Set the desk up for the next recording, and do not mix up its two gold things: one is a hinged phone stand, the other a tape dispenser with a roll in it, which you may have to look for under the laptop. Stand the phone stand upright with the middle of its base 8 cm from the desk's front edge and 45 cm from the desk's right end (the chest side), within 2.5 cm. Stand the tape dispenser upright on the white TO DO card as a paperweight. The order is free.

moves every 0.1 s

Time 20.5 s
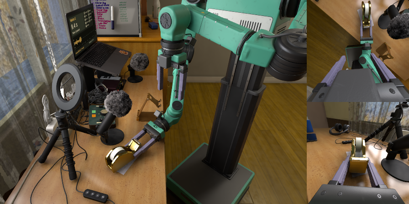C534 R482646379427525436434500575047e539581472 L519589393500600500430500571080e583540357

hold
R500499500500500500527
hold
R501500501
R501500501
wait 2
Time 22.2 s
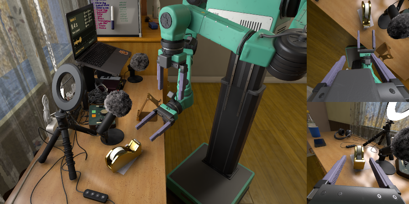C534 R495629389428526436434500575074e546579492 L519589393500600500430500571080e583540357

R509488503
R505494501
hold
hold
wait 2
R500499501
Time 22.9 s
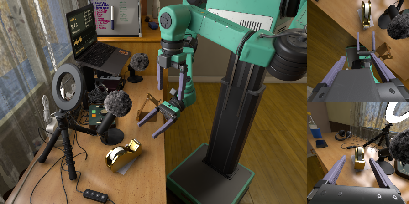C534 R497627389428525436434500575074e547579494 L519589393500600500430500571080e583540357

hold
hold
hold
hold
hold
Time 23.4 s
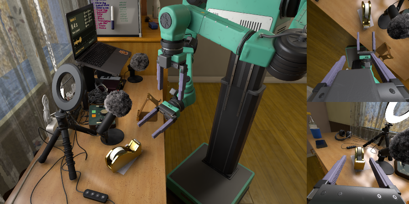C534 R497627389428525436434500575074e547579494 L519589393500600500430500571080e583540357

hold
hold
hold
hold
hold
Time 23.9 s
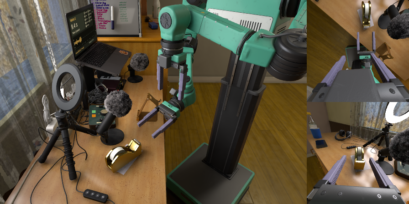C534 R497627389428525436434500575074e547579494 L519589393500600500430500571080e583540357

done
